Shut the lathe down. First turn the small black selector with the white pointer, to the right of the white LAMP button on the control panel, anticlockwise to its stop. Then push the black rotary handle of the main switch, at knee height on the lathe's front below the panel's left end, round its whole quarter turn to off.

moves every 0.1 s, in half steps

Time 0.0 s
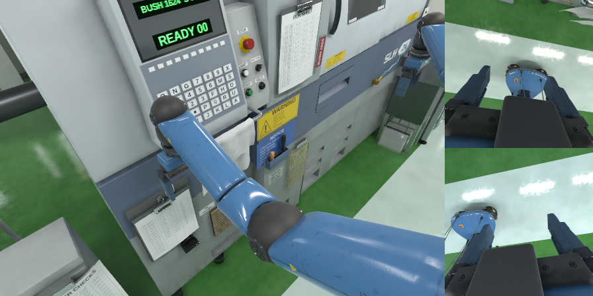C540 R664633474500600500577500564094e655591397 L466631366500600500577500564094e515595308

hold
R482496499501504506500
R456490501504508512460
R429484501509512519460
R407478502510518525460
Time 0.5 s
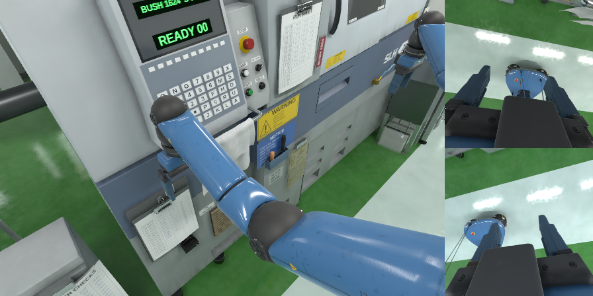C540 R655631474491600504580505560066e653594395 L466631367500600500577500564094e515595308

R397476502510520529462
R395474502511520531500
R395474502511520531500
R395474504511520531500
R397474504511520531500
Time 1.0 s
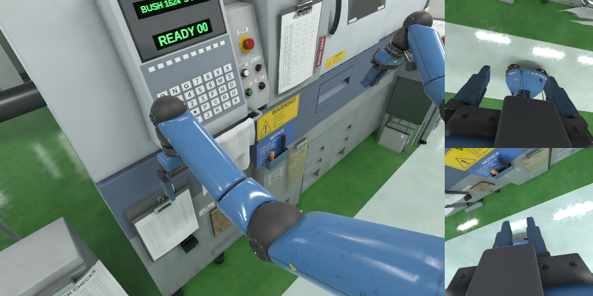C540 R623623475464591519587525543028e646600391 L466631367500600500577500564094e515595308

R397472504510520529500
R397472504510520529500
R397474502511520531500
R397472504513520530500
R397470504513520530500
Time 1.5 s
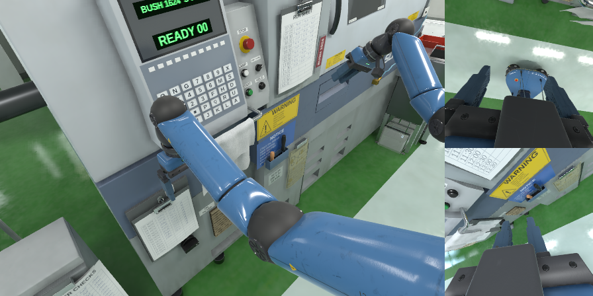C540 R594616476446576537584546530028e637607384 L466631367500600500577500564094e515595308

R399470503511520531500
R399470503510520529500
R401472503512520528500
R401472503513518530500
R402470505513520530500
